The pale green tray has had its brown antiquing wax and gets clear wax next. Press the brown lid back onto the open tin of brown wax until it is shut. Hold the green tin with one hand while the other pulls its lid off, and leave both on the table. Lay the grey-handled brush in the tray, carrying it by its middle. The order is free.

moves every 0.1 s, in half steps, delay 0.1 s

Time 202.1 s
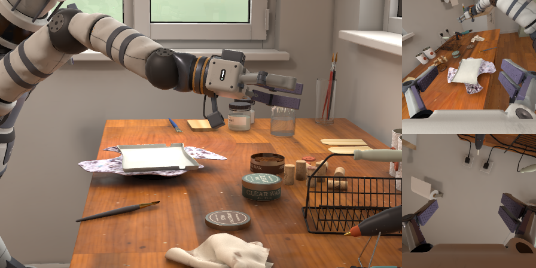C514 R541553516596511475521531593120e438534577 L431554687550529418414525456120e366574777

hold
R500500500
R500502500
R500508502506500498500
R502522504516498496500
R504538508530498490500
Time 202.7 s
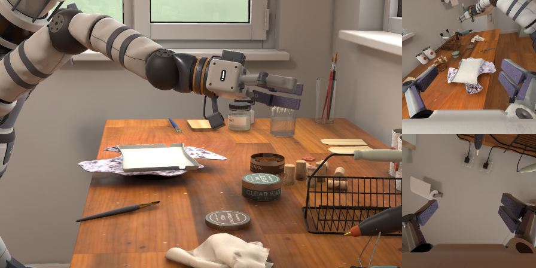C514 R542554517596511475521528594120e438535576 L431554687550529418414525456120e366574777

R506556510544498486500e496510472
R506568516558498480500e494514464
R504574522572498475500e494518458
R500576526582502471500e494520456
R498574528590506467500e490522450
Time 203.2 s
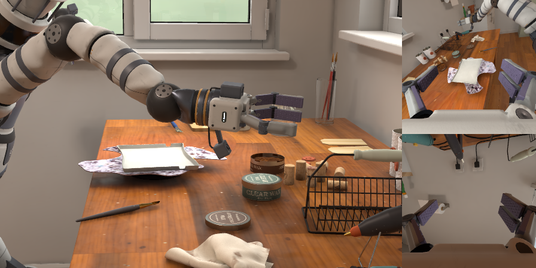C514 R543569521598506480520479596120e437538568 L431554687550529418414525456120e366574777

R492572530598510465500e488526444
R486566528604516463500e484530442
R480560528610522463500e480532440
R474554528610528465500e476534440
R468546528612530469500e472534440
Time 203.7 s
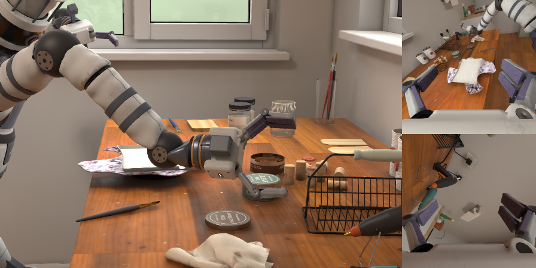C514 R540585527595497469513413547120e434544557 L431554687550529418414525456120e366574777

R460544532612532473500e468534442
R456534538610534479500e464534444
R452524546604532485500e462534448
R448514552598528491500e460536450
R444500554590522495500e458532454
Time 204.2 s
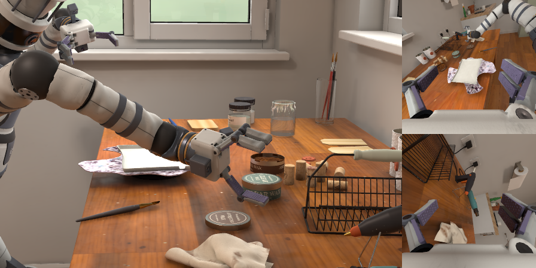C514 R529595537582523447489416447120e425554541 L431554687550529418414525456120e366574777

R442488556584516499500e456530458
R442478556574512501500e458528464
R444470552564508502500e462526470
R446466544554504502500e464524474
R450466536542500502500e470520480
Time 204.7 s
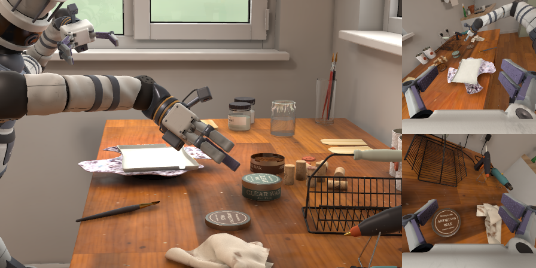C514 R514590551576553463480465408120e414561532 L431554687550529418414525456120e366574777

R458470530534500502500e474514484
R466476522524500502500e480512488
R476484514516500500500
R486492508508498500500
hold
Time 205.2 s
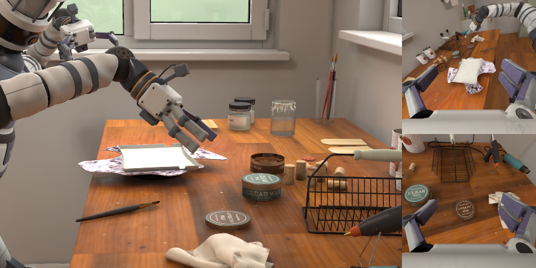C514 R504584557576560477480488403120e409564529 L431554687550529418414525456120e366574777

hold
hold
hold
R504524498500500500488
R508548496e504522498
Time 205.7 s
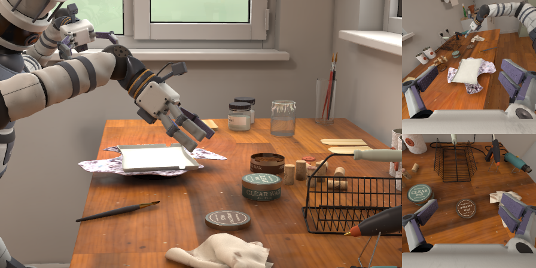C514 R504585557576561478481488403120e409564528 L431554687550529418414525456120e366574777

R514576496
R516588496
R512582496
R508562496
R504536498
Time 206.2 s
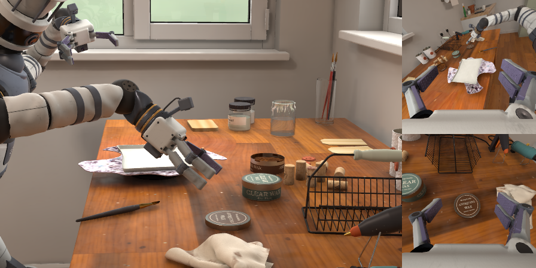C514 R508603556576561477480488403108e410570528 L431554687550529419414525456120e366574777

hold
R500502500
hold
hold
R514514496
R526532492
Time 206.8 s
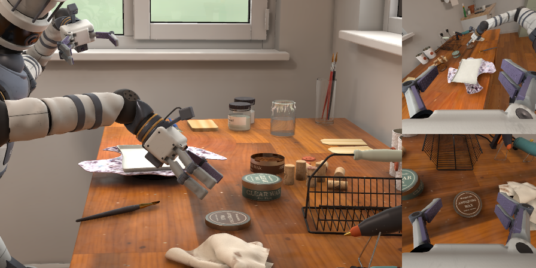C514 R509606556576561478481489403108e411570528 L431554687550529418414525456120e366574777

R534548490
R530554492
R520550494500500500500
R510540498
R504524498
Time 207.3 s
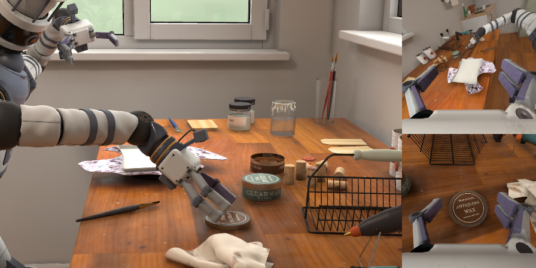C514 R515617554576561477480488403108e415571530 L431554687550529419414525456120e366574777

hold
R500502500
hold
hold
R500500500500500500462
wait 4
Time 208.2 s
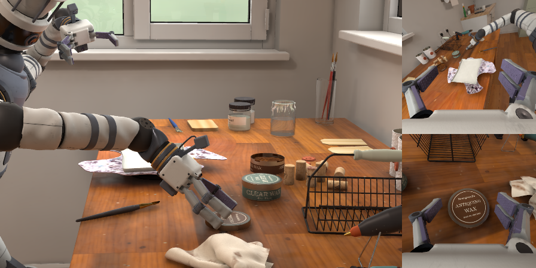C514 R515619554576561478481488403108e415572530 L431554687550529418414525456120e366574777

hold
hold
hold
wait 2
R500476502
R502452506
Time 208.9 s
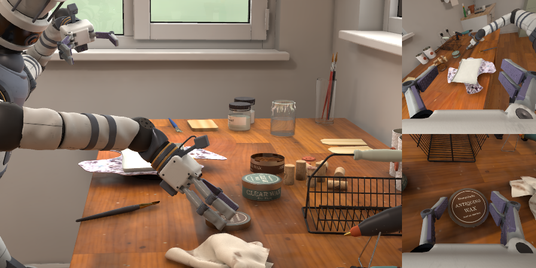C514 R515617554576561478481489403087e415572530 L431554687550529418414525456120e366574777

R508430528
R516426554500496500500
R525440582500488500500
R531460600500480500500
R533482608500476500500
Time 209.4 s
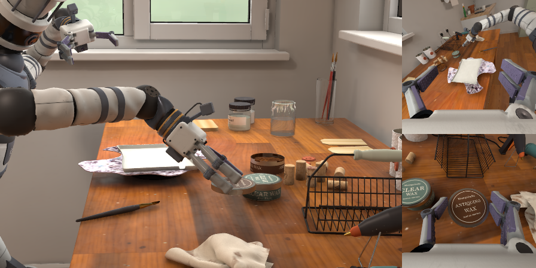C514 R519603568577561483487488402087e422565536 L431554687550529419414525456120e366574777

R533492614500474500500
R533498614500476500500
R533500616500474498500
R533500614502474498500
R531500614502474500500e548500556
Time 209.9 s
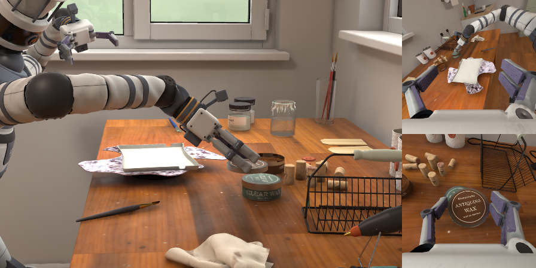C514 R527602594579561497506488401087e433561546 L431554687550529419414525456120e366574777

R533500614502474500500
R533500616500476498500
R533500614500476498500
R531500614500476498500
R531504610502474498500
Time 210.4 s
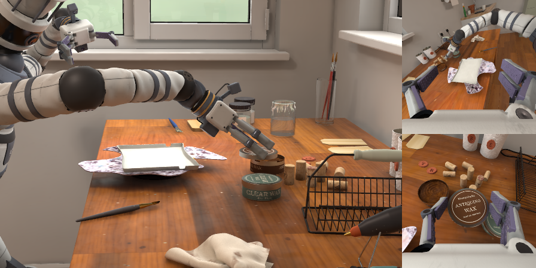C514 R536602625577562515528488405087e447561566 L431554687550529419414525456120e366574777

R529506604502476498500
R525514588502484498500
R521520572500490498500
R514528546
R508528524
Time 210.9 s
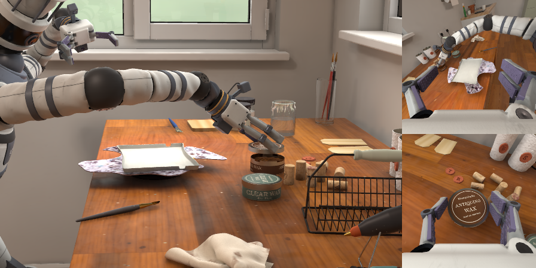C514 R541605645575562525540488409087e452563580 L431554687550529419414525456120e366574777

R504520506
hold
R500502500
hold
hold
R500506498
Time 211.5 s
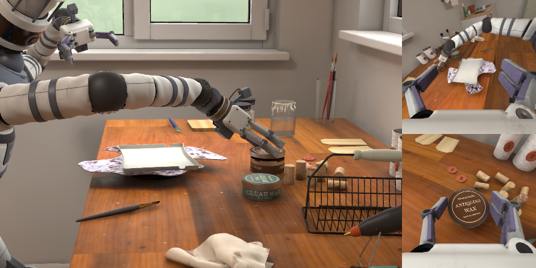C514 R542608647575561525540488409087e453565583 L431554687550529419414525456120e366574777

R500510498
R502512498
R500512500
R500512500
R500510500
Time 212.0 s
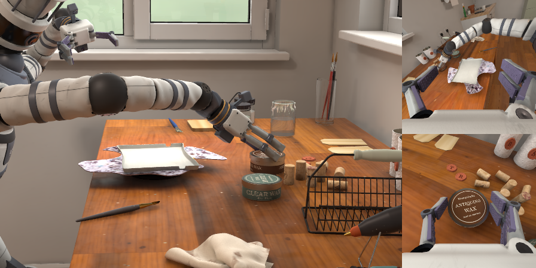C514 R542611647575561525540488409087e453567583 L431554687550529418414525456120e366574777

hold
hold
R500508500
R500512500
R500518500
R500522500
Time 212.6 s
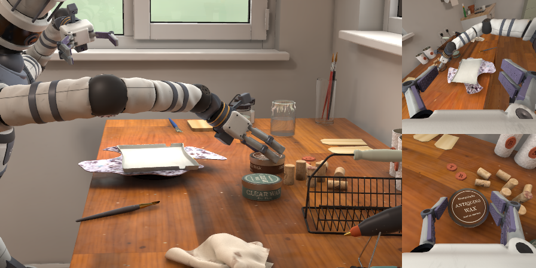C514 R542611646575561526540488409087e453567583 L431554687550529418414525456120e366574777

R500522500
R500518500
R500508500
R500498500
R500490500
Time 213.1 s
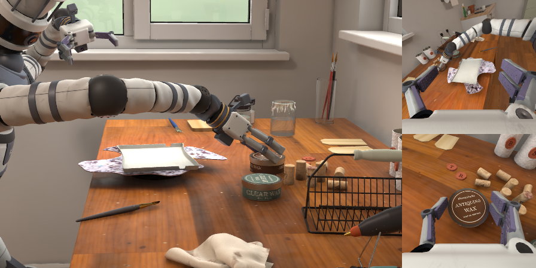C514 R542612646575561526540488409087e453567583 L431554687550529418414525456120e366574777

R500482500
hold
hold
R500498500
hold
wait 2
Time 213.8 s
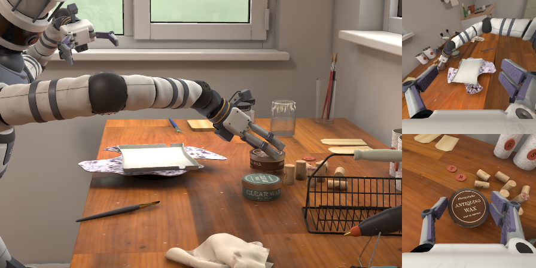C514 R542609647575561525540488409087e453566583 L431554687550529418414525456120e366574777

R500506500
R500512500
R500514500
R500510500
hold
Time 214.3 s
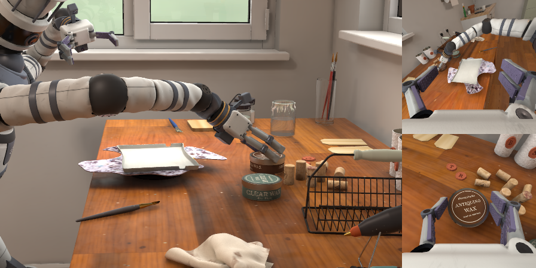C514 R542612646575561525540488409087e453567583 L431554687550529418414525456120e366574777

hold
R500500500500500500520
hold
hold
hold
hold
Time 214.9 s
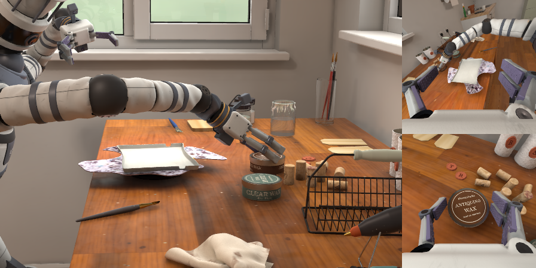C514 R542612646575561525540488409107e453567583 L431554687550529418414525456120e366574777

hold
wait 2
R494480492 L518508496498500500500
R488462480 L540518488494498500500
R480452450500506500500 L562530478492496502500
R475458420500510502500 L576538469490496502500
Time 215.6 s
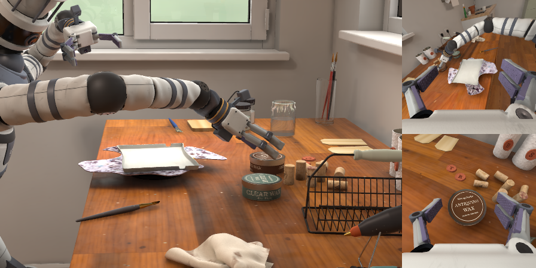C514 R541608645575561525540488409108e452565581 L435555686550528418414524455120e368574778

R471468400500516502500 L580544459486494502500
R471480390500520502500 L580550451486494502500
R469486386500522504500 L582550451486494502500
R469490386500522504500 L586550455486494502500
R471492390500522504500 L586548459486494502500e586510479
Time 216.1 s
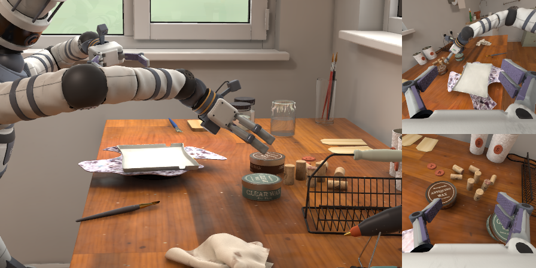C514 R533600619578561514526489404108e442559558 L457568674553519417415516450120e390571775

R473492396500520502500 L586548461486494502500
R479494414498518502500 L586548461486494502500
R482494434498514502500 L588548461484494502500
R490498464 L590548461484492502500
L590548461486492502500
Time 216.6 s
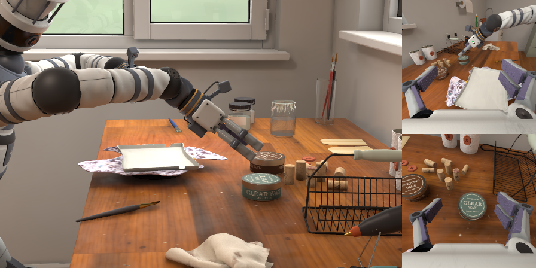C514 R527598598579562503512489401108e434559548 L478580664555511417417508445120e411580766

R500502498 L586546463486492502500
L580544465486494502500
L568538471488494502500
L552528476492496500500
L530516488496496500500
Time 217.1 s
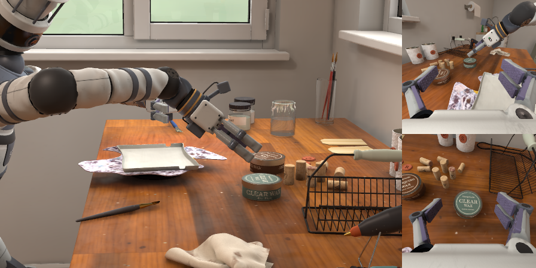C514 R527598597578562502512489401107e435559548 L497590655558503419419501442120e423593754

hold
hold
hold
hold
R514516500
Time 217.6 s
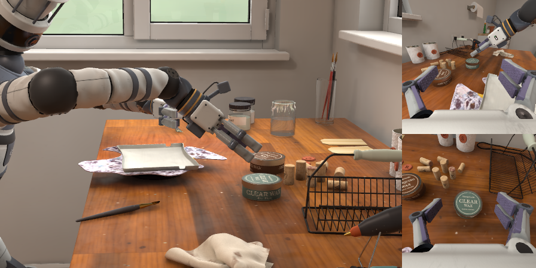C514 R527598597578562502512489401108e435559548 L500591654559502420420500441120e424595753

R528532500
R536548500
R534552498
R524550498
R512542498
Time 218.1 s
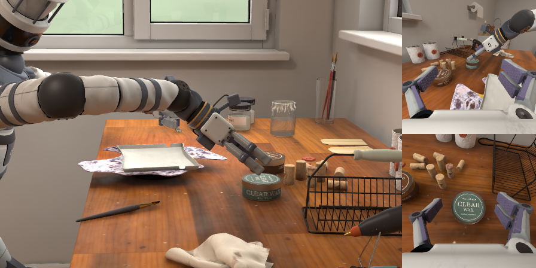C514 R534608597578563502512489401108e439564552 L500591654560502420420500440120e424595753

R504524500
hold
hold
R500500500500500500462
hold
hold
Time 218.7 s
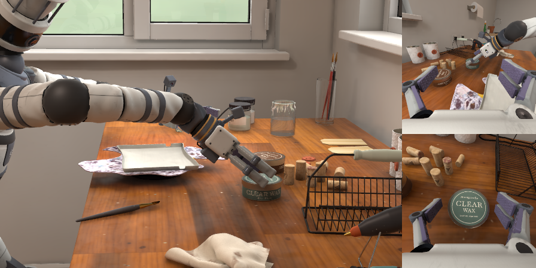C514 R535612597578562502512489401107e440565552 L500591654560502420420500440120e424595753

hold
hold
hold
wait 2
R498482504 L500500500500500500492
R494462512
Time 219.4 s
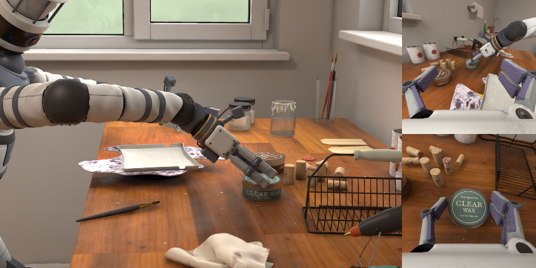C514 R535612597578562502512489401088e440565552 L500591654560502420420500440120e424595753

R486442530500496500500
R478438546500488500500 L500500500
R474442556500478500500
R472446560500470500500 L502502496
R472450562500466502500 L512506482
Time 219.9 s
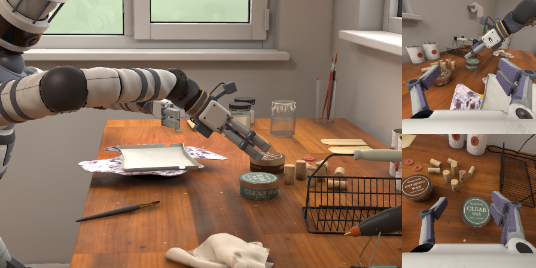C514 R530598607578562510522488403089e438559553 L500591654560502420420500440112e424595753

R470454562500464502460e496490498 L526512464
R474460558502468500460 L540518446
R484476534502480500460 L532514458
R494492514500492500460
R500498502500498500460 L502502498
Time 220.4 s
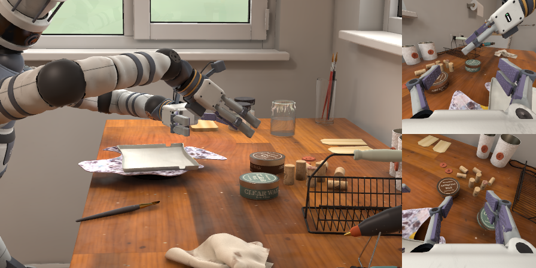C514 R525589619573562528543489411064e437556552 L506594645559502419419500441112e430597745

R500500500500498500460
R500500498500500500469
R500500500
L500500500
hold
